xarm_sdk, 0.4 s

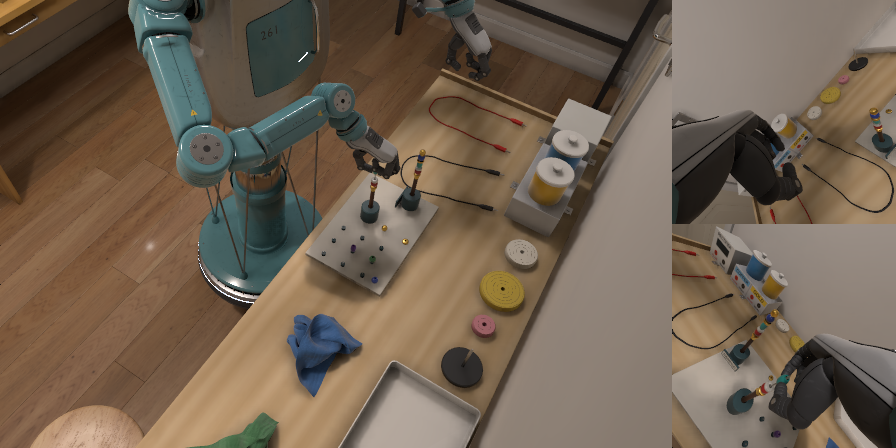R 440 -38 170, 0 0 -100, 93 38 0, 2, tips 18 34 106, 18 57 108, 7 45 67. L 459 231 304, 0 0 -100, -100 0 0, 12, tips 17 -28 107, 18 -66 108, 6 -43 74. Base. Camera 891 -759 1133, -36 47 -81, 75 66 5
right.set_servo_cartesian([439.8, -38.1, 170.1, 179.9, 0.1, 112.1])
right.set_gripper_position(17)
right.move_thumb(17.9, 33.9, 106.1)
right.move_index(18.4, 57.1, 108.0)
right.move_middle(6.5, 44.5, 66.6)
left.set_servo_cartesian([459.0, 231.1, 303.9, 179.9, 0.0, -89.9])
left.set_gripper_position(105)
left.move_thumb(17.4, -27.7, 106.6)
left.move_index(17.5, -65.7, 107.6)
left.move_middle(6.4, -43.3, 74.4)
base.move(0.0, 0.0, 0.0)

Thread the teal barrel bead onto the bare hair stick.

right.set_servo_cartesian([440.0, -38.0, 149.8, 179.9, 0.0, 112.0])
right.set_gripper_position(6)
right.move_middle(6.5, 44.5, 66.5)
left.set_servo_cartesian([458.9, 231.0, 304.1, 180.0, 0.0, -89.9])
left.move_thumb(16.9, -27.5, 105.9)
left.move_index(17.5, -65.8, 107.4)
left.move_middle(6.3, -43.3, 74.6)
base.move(-0.3, 0.0, 0.0)
